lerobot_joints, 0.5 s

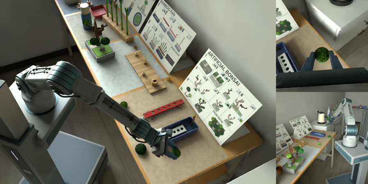R joints 113 47 23 94 10 0 -35, 23 -703 149, 14 -68 -72, -98 -21 1, 39. Torso joints 515. Base. Camera -539 -732 1214, 60 21 -77, 34 -94 1
{"j1.pos": 112.8, "j2.pos": 47.2, "j3.pos": 22.9, "j4.pos": 93.6, "j5.pos": 9.5, "j6.pos": 0.1, "j7.pos": -34.7, "grip.pos": 36, "t1.pos": 514.5, "forward.pos": 0.0, "left.pos": 0.0, "turn_left.pos": 0.0}

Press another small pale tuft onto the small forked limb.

{"j1.pos": 114.7, "j2.pos": 28.2, "j3.pos": 27.2, "j4.pos": 105.9, "j5.pos": 11.9, "j6.pos": 6.7, "j7.pos": -31.6, "grip.pos": 27, "t1.pos": 514.4, "forward.pos": 0.1, "left.pos": -0.1, "turn_left.pos": 0.0}
